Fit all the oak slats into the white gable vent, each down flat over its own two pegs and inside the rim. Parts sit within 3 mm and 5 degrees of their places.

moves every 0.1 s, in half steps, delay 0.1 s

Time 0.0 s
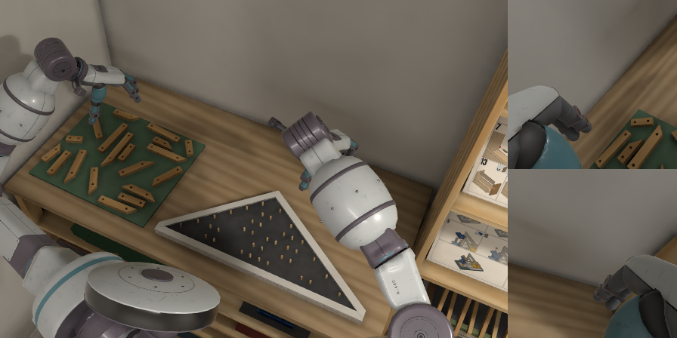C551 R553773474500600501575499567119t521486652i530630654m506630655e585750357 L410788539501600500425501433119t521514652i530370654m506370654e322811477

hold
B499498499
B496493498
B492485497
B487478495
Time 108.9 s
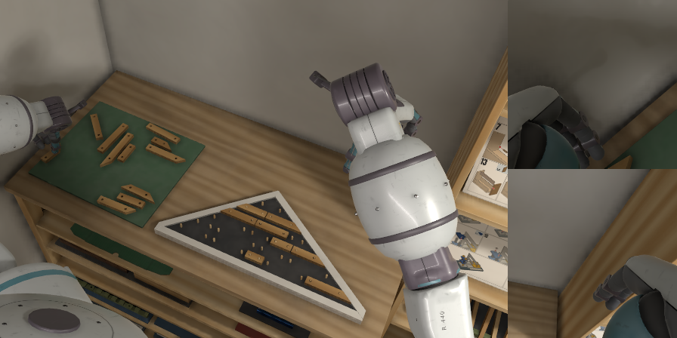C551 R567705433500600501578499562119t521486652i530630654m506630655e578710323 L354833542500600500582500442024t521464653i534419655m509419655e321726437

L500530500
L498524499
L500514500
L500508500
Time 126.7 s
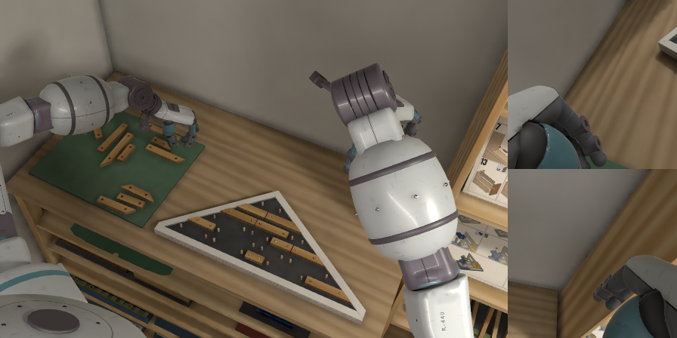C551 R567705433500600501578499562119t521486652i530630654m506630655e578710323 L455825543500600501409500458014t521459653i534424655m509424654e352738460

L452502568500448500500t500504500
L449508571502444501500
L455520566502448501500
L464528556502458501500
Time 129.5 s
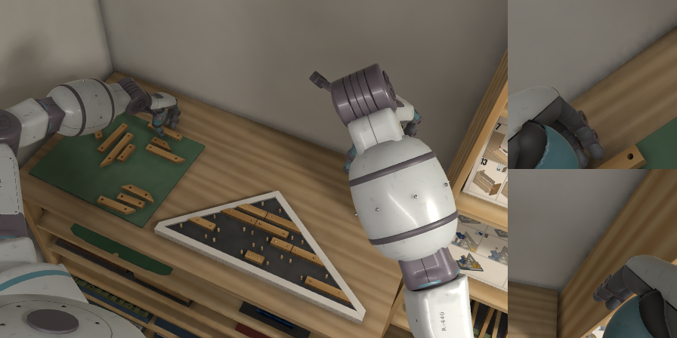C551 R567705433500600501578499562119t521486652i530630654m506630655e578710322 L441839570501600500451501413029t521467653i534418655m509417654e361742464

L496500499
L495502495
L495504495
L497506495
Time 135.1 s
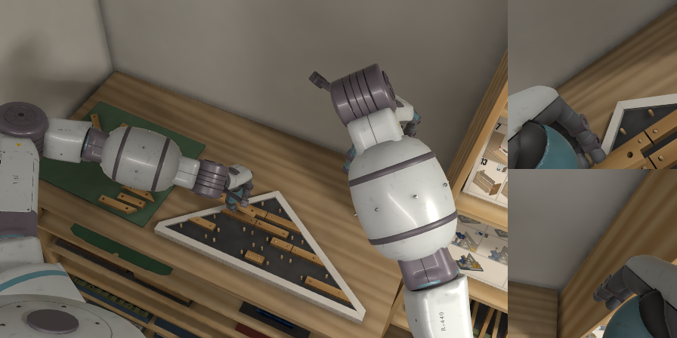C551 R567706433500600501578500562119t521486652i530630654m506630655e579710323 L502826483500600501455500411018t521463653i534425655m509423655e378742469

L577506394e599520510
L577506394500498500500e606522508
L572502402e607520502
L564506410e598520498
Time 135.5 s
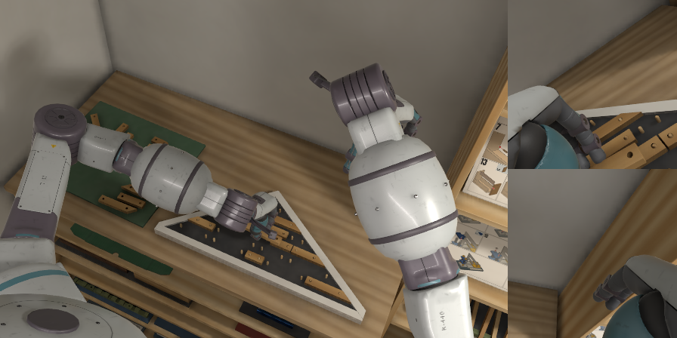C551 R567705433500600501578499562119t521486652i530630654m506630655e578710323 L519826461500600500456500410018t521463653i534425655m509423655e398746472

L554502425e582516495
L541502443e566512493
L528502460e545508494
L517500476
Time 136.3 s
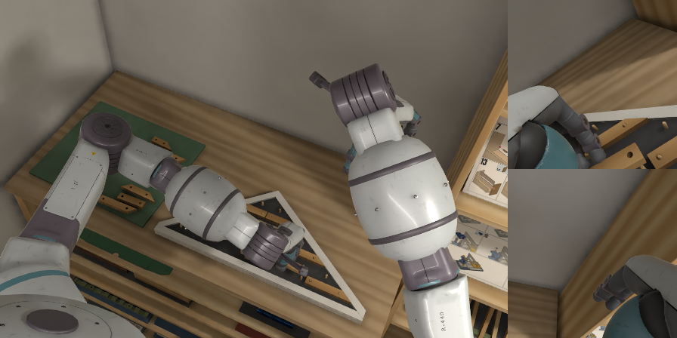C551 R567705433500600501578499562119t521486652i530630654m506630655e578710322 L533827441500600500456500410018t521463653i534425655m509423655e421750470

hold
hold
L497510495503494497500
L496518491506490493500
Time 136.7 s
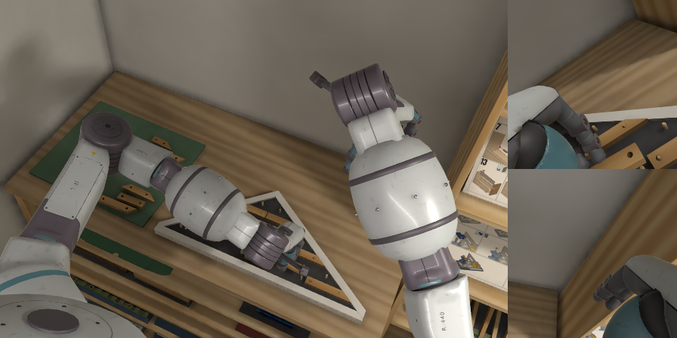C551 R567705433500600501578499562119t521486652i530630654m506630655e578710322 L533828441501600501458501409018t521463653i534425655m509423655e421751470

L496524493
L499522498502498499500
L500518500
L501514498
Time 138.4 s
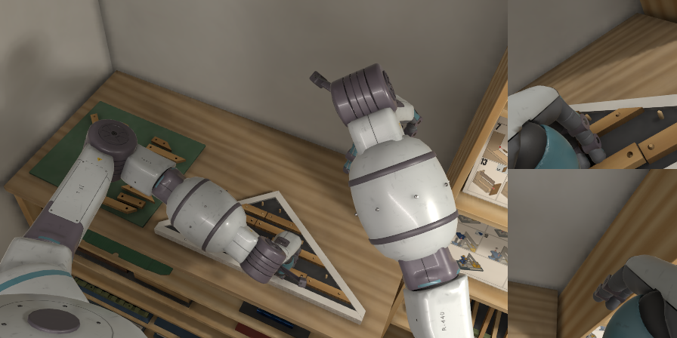C551 R567705433500600501578499562119t521486652i530630654m506630655e578710323 L533835440503600503460504408018t521463653i534425655m509423655e422755469

L500496500t500501500i500499500m500499500
L500496500
L500492500t500501500i500499500m500499500
L500484500t500501500i500499500m500499500
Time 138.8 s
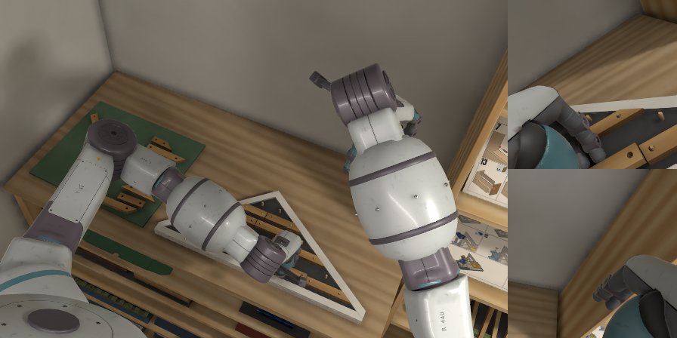C551 R567705433500600501578499562119t521486652i530630654m506630655e578710323 L533835440503600503460504408021t521464653i534423655m509422655e422755469

L500474500t500502500i500498500m500498500
L499470502t500501500i500496500m500497500
L489472511
L475478524t501499500i500498499
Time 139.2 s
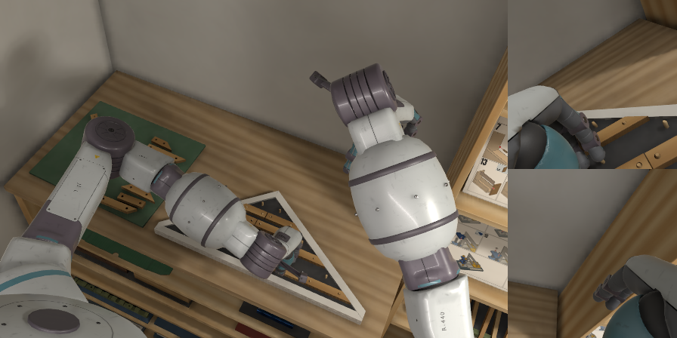C551 R567705433500600501578499562119t521486652i530630654m506630655e578710323 L532829441503600503460504408025t521466653i534420655m509419655e420753470

L453484543499502502500e435476511
L434488561499504502500e408470510
L417490575500506500500e382472505
L407494582498506499500e368474499
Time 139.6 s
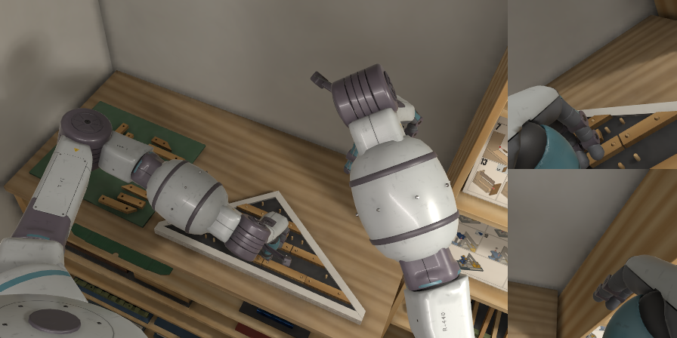C551 R567705433500600501578499562119t521486652i530630654m506630655e579710322 L522826451502600503458504409025t521465653i534419654m509419655e409749472

L402498587498506499500e364474490
L402498587e368474483
L403496590500504500500
L403500588499506502500
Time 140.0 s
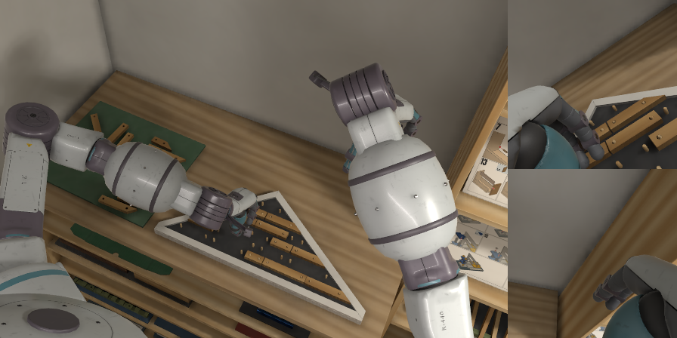C551 R567705433500600501578499563119t521486652i530630654m506630655e578710323 L501825469503600503455504411025t521465653i534419654m509419655e380743470

L405498588499506502500
L403498588498506499500
L402502587498506499500
L403500588500504500500
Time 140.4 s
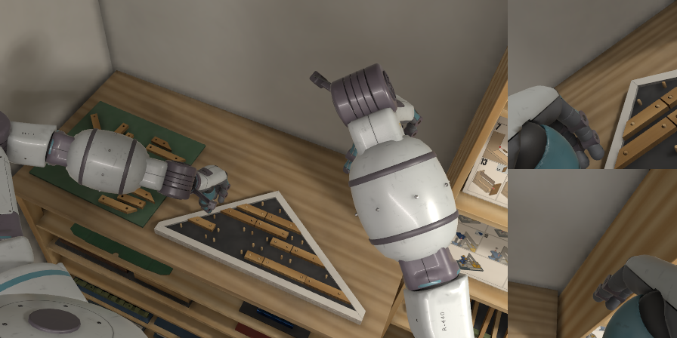C551 R567705433500600501578499562119t521486652i530630654m506630655e579710323 L477825490502600502450502413025t521465653i534419654m509419655e351738459

L405498588500504500500
L403500588499506502500
L403502588499506502500
L403500588500504500500
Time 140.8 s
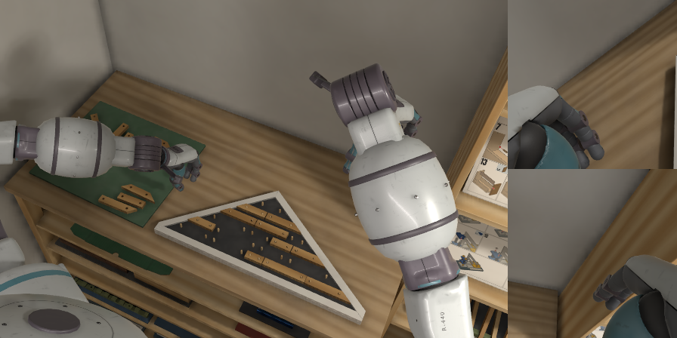C551 R567705433500600501578499562119t521486652i530630654m506630655e579710323 L457825509501600501446502416025t521465653i534419654m509419655e337734451

L403500588500504500500
L403504588500506500500
Re500502500 L403506588500506500500e475498479
L405508588500504500500e481500485
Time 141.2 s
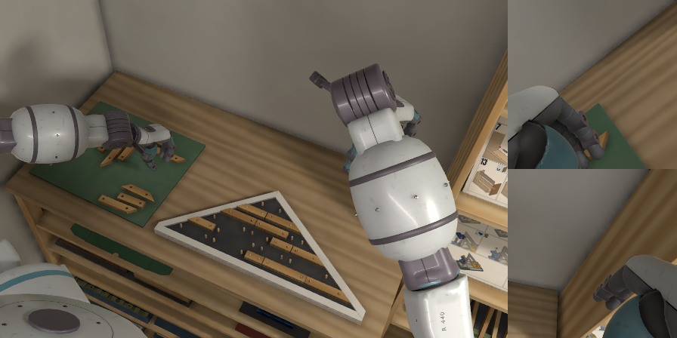C551 R567705433500600501578499562119t521486652i530630654m506630655e579710323 L436826527501600501443501418025t521465653i534419654m509419655e330732445

L405510588500504500500e489502493
L403514588499506502500
L403512588499506502500
L403512588500506500500
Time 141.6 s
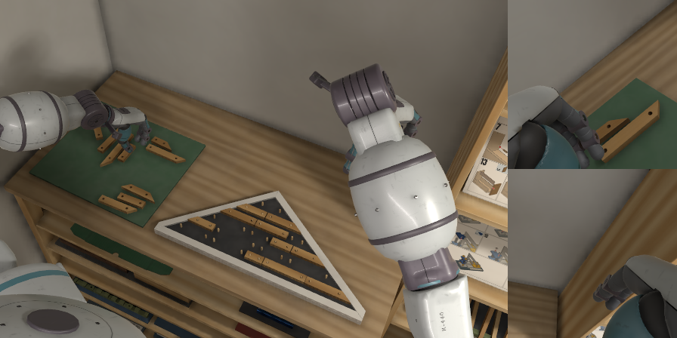C551 R567705433500600501578499562119t521486652i530630654m506630655e578710323 L415828546501600500440500420025t521465653i534419654m509419655e329733445

L403510588500506500500
L406508586501504502500
L417506577501504502500
L428506565501504502500
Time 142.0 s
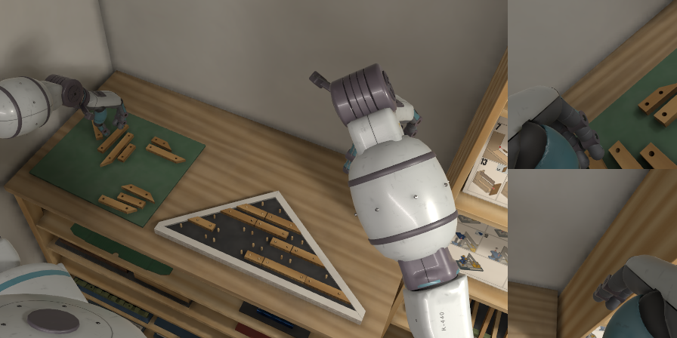C551 R567705433500600501578499562119t521486652i530630654m506630655e578710323 L397830562501600500438500422025t521465653i534419654m509419655e333734448

L445504551502504501500
L459502536
L473500524
L484500514499502502500
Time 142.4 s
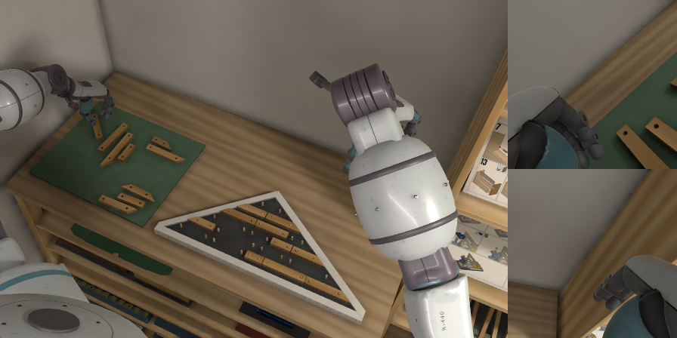C551 R567705433500600501578499562119t521486652i530630654m506630655e578710323 L386831572501600500436501423025t521465653i534419654m509419655e339736452

L492500506
L497500503
L499500502
hold
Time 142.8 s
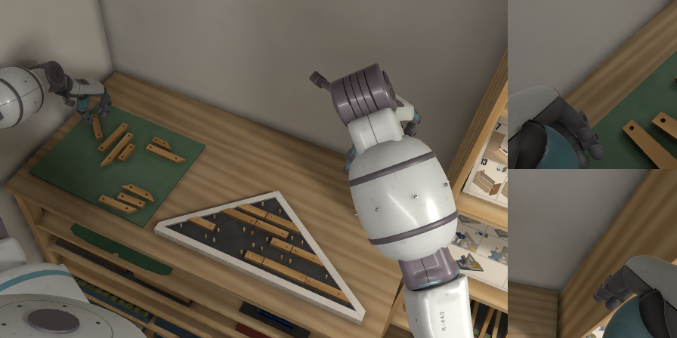C551 R567705433500600501578499562119t521486652i530630654m506630655e578710323 L384831573500600500435500424025t521465653i534419654m509419655e340736453

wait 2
L495502495t500504500i500496500m500496499
L492504490t500507500i500493500m500493499
L491506487t500510500i500490500m500490500
L493510488t500511500i500489500m500489500
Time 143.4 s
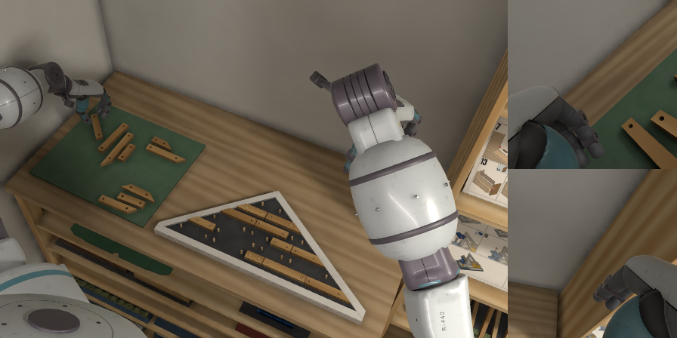C551 R567705433500600501578499562119t521486652i530630654m506630655e578710323 L384831572500600500435500424032t521468653i534416654m509415654e339736453

L493514494500498500500t500511500i500489500m500490500
L497518497i500493500
L500518500
L500518500
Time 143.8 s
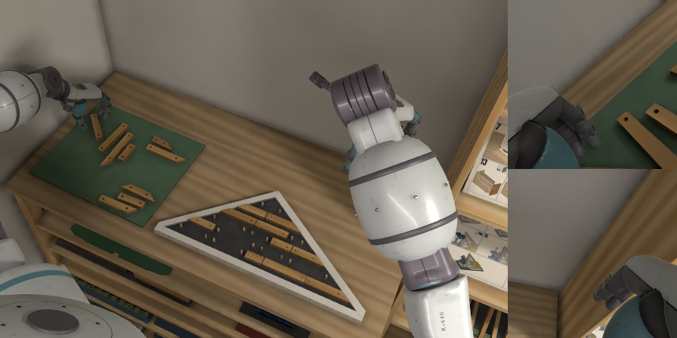C551 R567705433500600501578499562119t521486652i530630654m506630655e578710323 L382834571500600500436500423059t521482653i534402654m510402654e339736452

L500518500
L500518500
L500516500
L500510500
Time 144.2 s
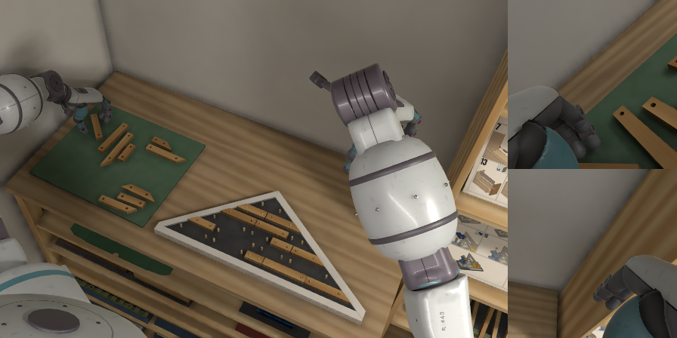C551 R567705433500600501578499562119t521486652i530630654m506630655e578710323 L382838571500600500436500423060t521482653i534402654m510402654e340737453

hold
L502500501
hold
L500500500
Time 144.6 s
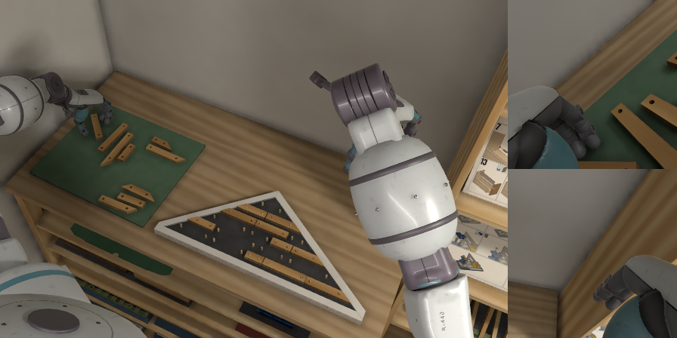C551 R567705433500600501578499562119t521486652i530630654m506630655e578710323 L383839571500600500436500423060t521482653i534402654m510402654e341738453

Lt500497500i500502500m499501500
Lt500494500i500505500m499505500
Lt500491500i500508500m500508500
Lt500489500i500510500m500510500
Lt500490500i500511500m500511500
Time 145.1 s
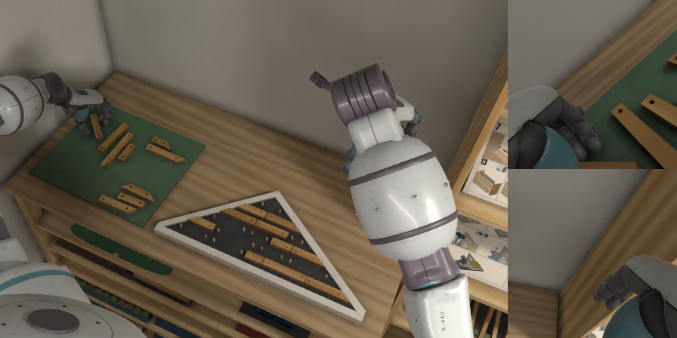C551 R567705433500600501578499562119t521486652i530630654m506630655e578710323 L382839571500600500436500423046t521475653i534408654m509408654e341738453

Lt500499500i500503500m500502500
Lt500495499i499503499m500503499
Lt500501500i500501500m500501500
Lt500497500i500503500m500504500
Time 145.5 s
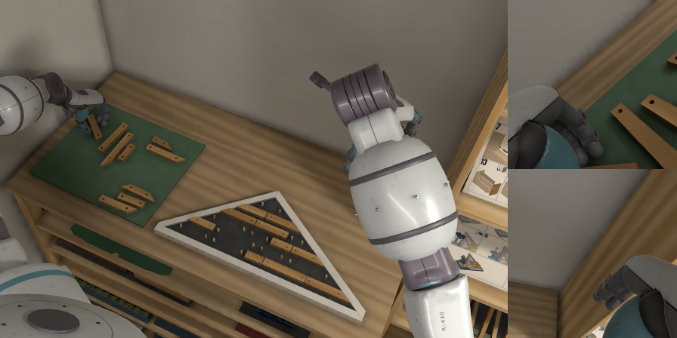C551 R567705433500600501578499562119t521486652i530630654m506630655e578710323 L382839571500600500436500423032t521468653i533416654m509416654e341738453

Lt500497501i500503501m500504501
Lt500498500i499500500m500501500
Lt501488497i499505499m500505498
Lt502479493i499510497m500510496
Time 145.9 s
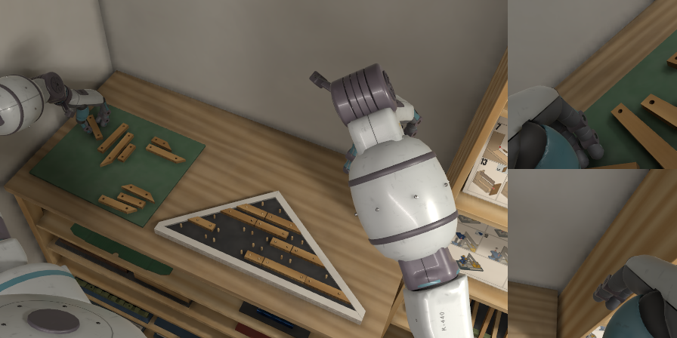C551 R567705433500600501578499562119t521486652i530630654m506630655e578710323 L382839571500600500436500423025t522464653i533419654m509419654e341738453

L500504500t502480494i499510497
L500508500t500490498i500505499
Lt500499501i500501501m499503500
Lt500504502i501498501m500500501
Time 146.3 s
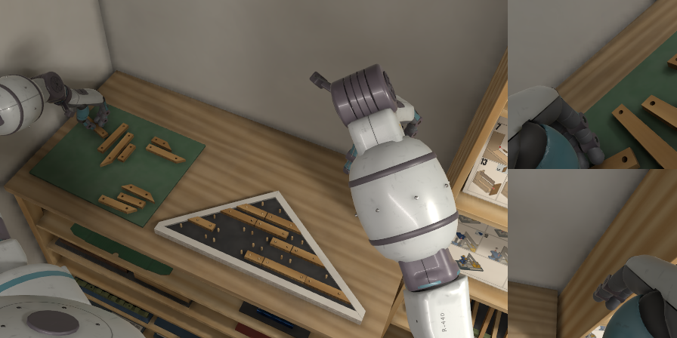C551 R567705432500600501578499562119t521486652i530630654m506630655e578710323 L383838571500600500436500423006t522451650i533426653m509424652e341738453

Lt500509502i501496501m500498501
hold
Lt500509503i500497501m500497502
L498500499t500508503i500500501m500500501
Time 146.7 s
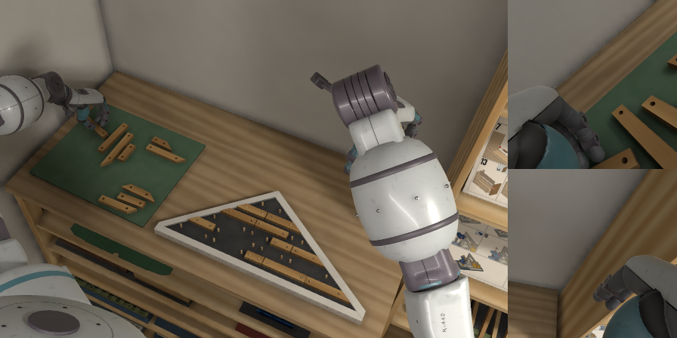C551 R567705433500600501578499562119t521486652i530630654m506630655e578710323 L383838571500600500436500423010t522453650i534422654m509422653e341738453

L498490499t500508503i500499500m500498501
L499480502t500509502i500498500m500497500
L502470501
L504462499500504500500t500503501
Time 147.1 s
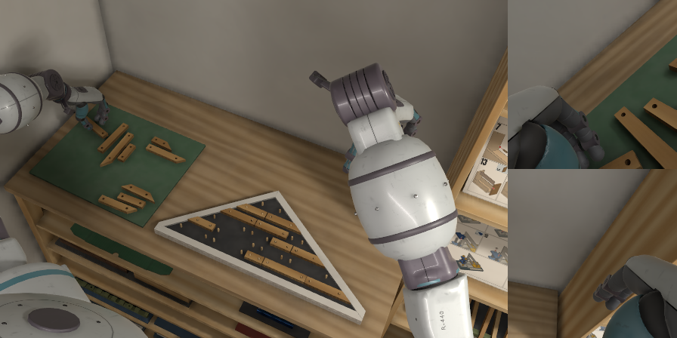C551 R567705433500600501578499563119t521486652i530630654m506630655e578710323 L382836571500600500436500423023t522463653i533420654m509420654e339737453

L506462502500506500500
L509478505500508500500
L509500505500508500500m500500501
L507512504500506500500
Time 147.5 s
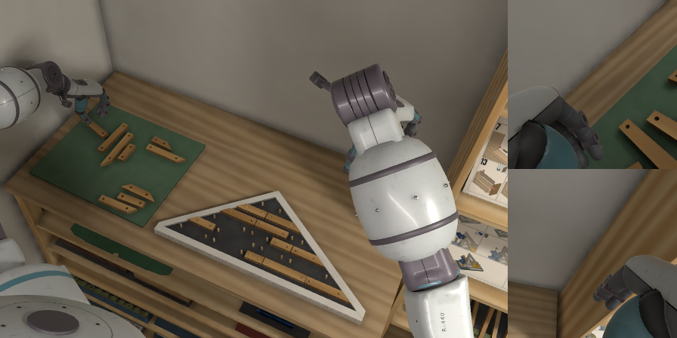C551 R567705433500600501578499562119t521486652i530630654m506630655e578710323 L384830571500600500432500427025t522465654i533419654m509419654e339736452

L503512503
L502504501500502500500
L501496498
hold
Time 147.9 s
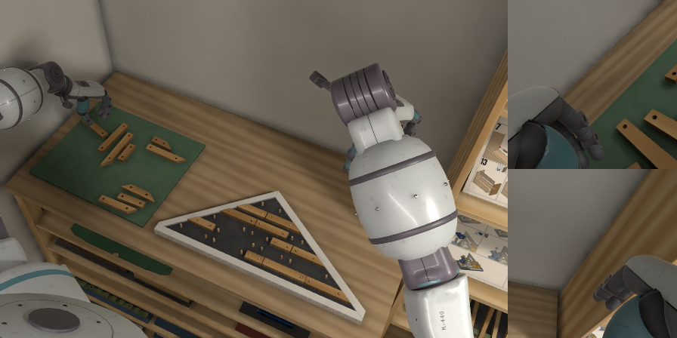C551 R567705433500600501578499562119t521486652i530630654m506630655e578710323 L385831572500600500430500428025t522465654i533419654m509419655e340736453

L502498501
hold
hold
L497504497500498500500
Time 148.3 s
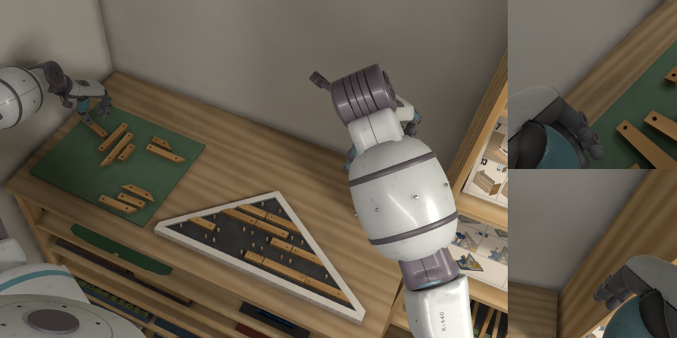C551 R567705433500600501578499562119t521486652i530630654m506630655e578710323 L385831572500600500430500428025t522465654i533419654m509419655e340736453

L491508494
L489514493498498499500
L491520494498496499500
L495528496
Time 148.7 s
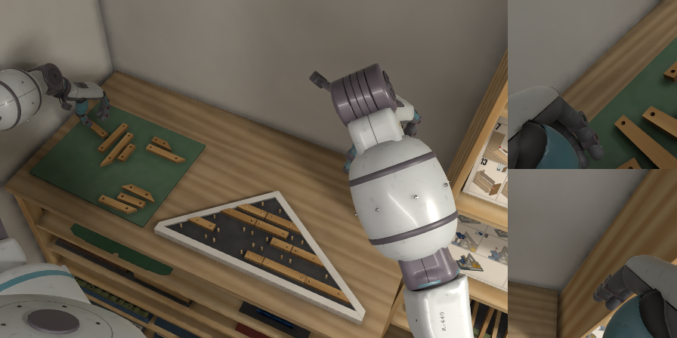C551 R567705433500600501578499562119t521486652i530630654m506630655e578710323 L383833571500600499432500427025t522465654i533419654m509419655e340737453

L499532498
L500528500
L500520500
L500512500
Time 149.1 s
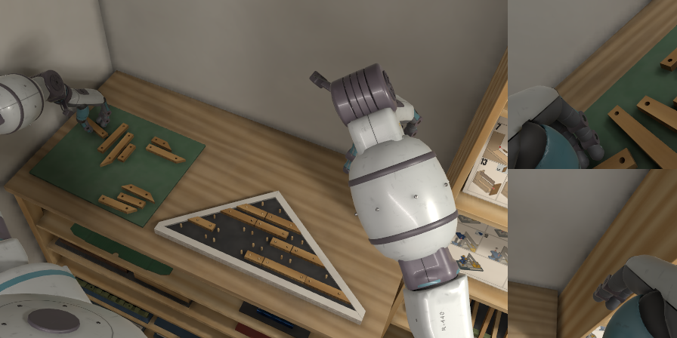C551 R567705433500600501578499562119t521486652i530630654m506630655e578710323 L383839570500600499432499426025t522465654i533419654m509419655e341738454

L500506500
hold
hold
hold
L499504502t500500499
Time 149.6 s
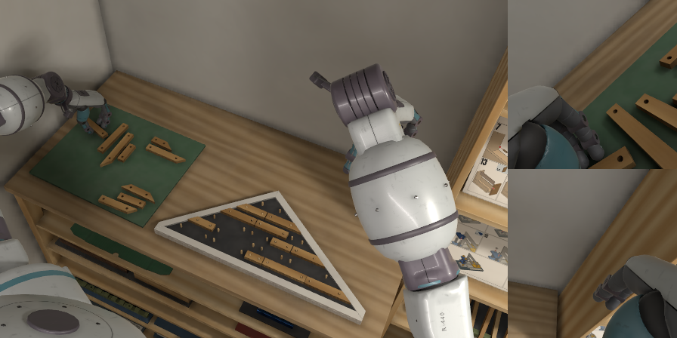C551 R567705433500600501578499562119t521486652i530630654m506630655e578710323 L383840570500600499432500426025t522465653i533419654m509419655e342738454

L500506500
hold
L498506499
hold
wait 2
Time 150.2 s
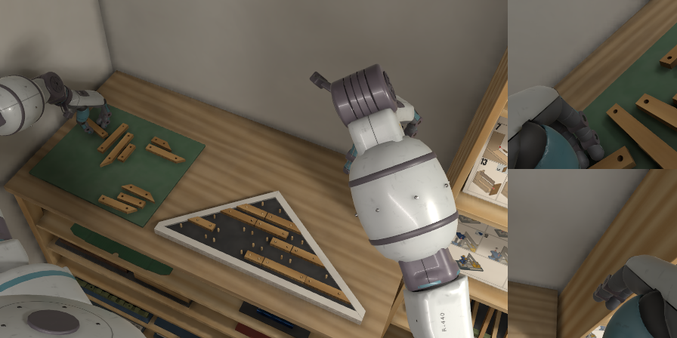C551 R567705433500600501578499562119t521486652i530630654m506630655e578710323 L383840570500600500432500426025t522465653i533420654m509420654e342738454

hold
Lt500498501i500502501m500503500
L500504500t500497500i500504500m500505500
Lt500496500i500504500m500505500
Lt499495500i500506500m500505500
Lt499500500m500499500
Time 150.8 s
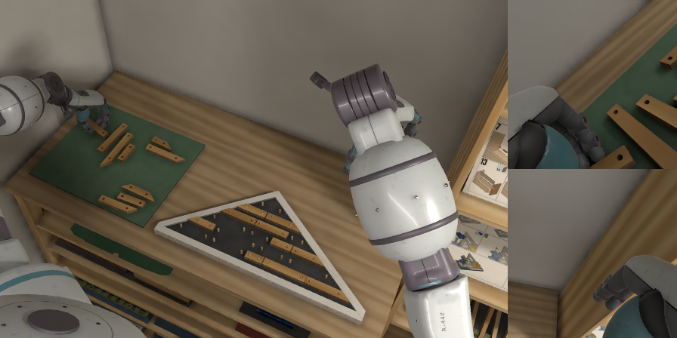C551 R567705433500600501578499562119t521486652i530630654m506630655e578710323 L383840571500600500432500426019t522463654i534423655m509424655e342738454

Lt500497499i500501499m500501499
Lt501496499m500502499
Lt501494499i500501499m500504499
hold
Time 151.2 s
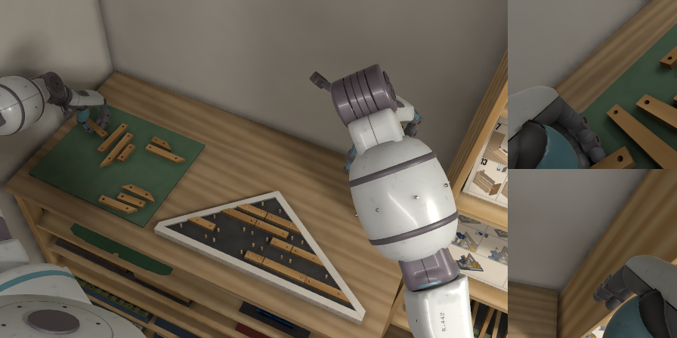C551 R567705433500600501578499562119t521486652i530630654m506630655e578710323 L383840570500600499432500426019t521463653i534423654m509424655e342738454

hold
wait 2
L500502500
L500496500
L499486502
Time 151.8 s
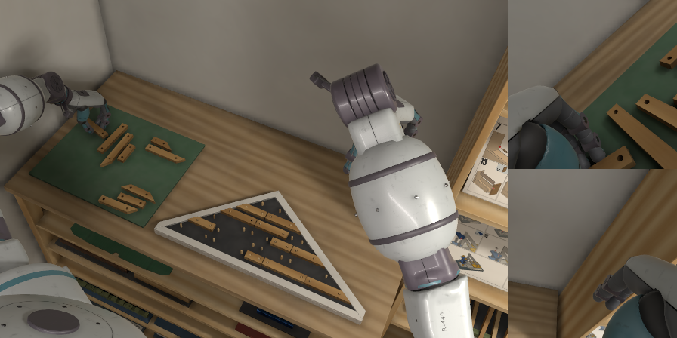C551 R567705433500600501578499562119t521486652i530630654m506630655e578710323 L383840570500600499432499426018t522463653i534423654m509424655e341738454

L499474502
L506462493500504500500
L515452481500512500500
L532454467500524500500
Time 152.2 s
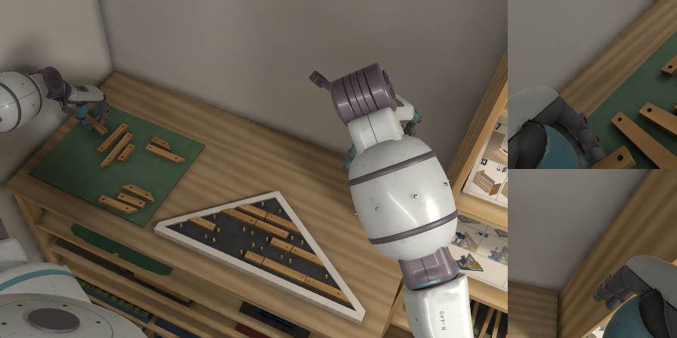C551 R567705433500600501578499562119t521486652i530630654m506630655e578710323 L385832569500600500430500429018t522463653i534423654m509424655e338736452

L547466451500536500500
L564480434498546499500
L575488423498556499500
L583492417497562497500
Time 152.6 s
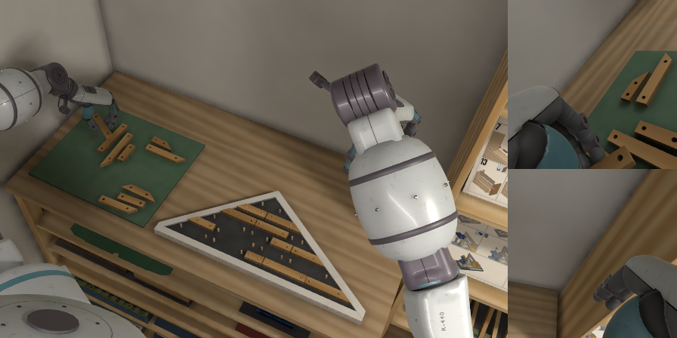C551 R567705433500600501578499562119t521486652i530630654m506630655e578710323 L397826556499600501411500455018t522463653i534423654m509424655e334734449

L586494414497562497500
L584496413496562499500
L584498413498564499500
L584500413498564499500
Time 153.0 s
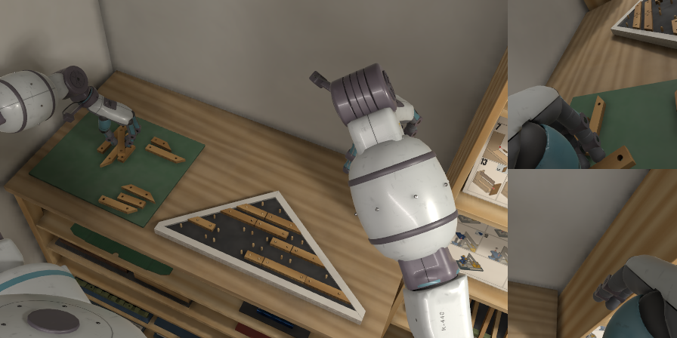C551 R567705433500600501578499562119t521486652i530630654m506630655e578710323 L412825540500600501400500493018t522463653i534423654m509424655e335734450

L583500415496562499500
L585500415496562499500
L586502414496564501500
L584502413496564501500e548510528
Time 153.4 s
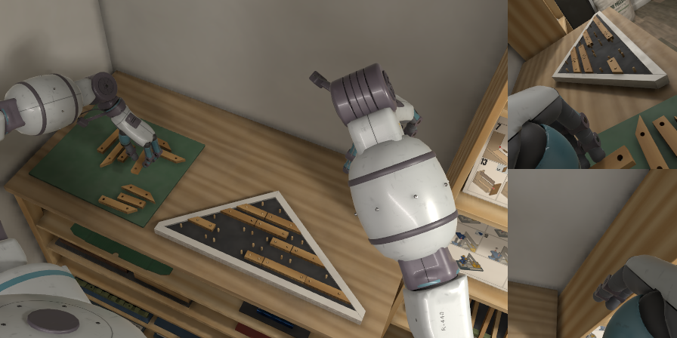C551 R567705433500600501578499562119t521486652i530630654m506630655e578710323 L432825520500600501410500544018t522463653i534423654m509424655e342736454

L584502413498562499500e554508531
L586500414498562499500
L584504411498562501500
L584502413498562501500
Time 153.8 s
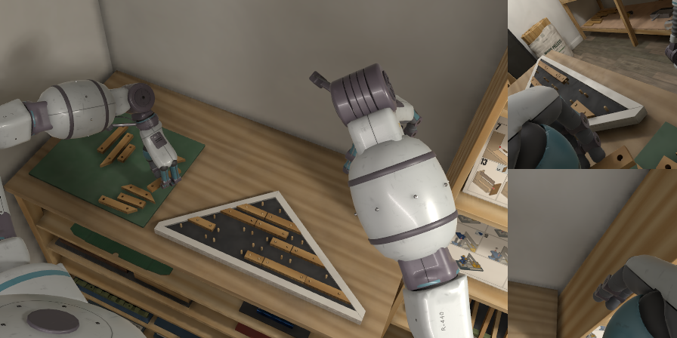C551 R567705433500600501578499562119t521486652i530630654m506630655e578710323 L447825504500600501434499576018t522463653i534423654m509424655e350737459

L584504413498562501500
L584506413496562501500e587512532
L583506415498562499500e591510531
L585504415498562499500e596512526
